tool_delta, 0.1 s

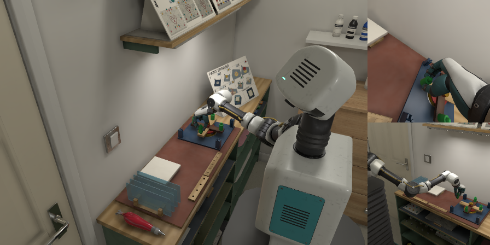R 82 845 1273, 0 100 0, -87 0 50, 16, tips 16 31 125, 24 63 125, 6 62 126, -10 43 56, -22 42 51. Base. Camera 970, -1 54 84, 100 1 0

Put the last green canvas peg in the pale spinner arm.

R476511497500499506485t501515495i499493498m500492497r500499500l501499501 B500500500
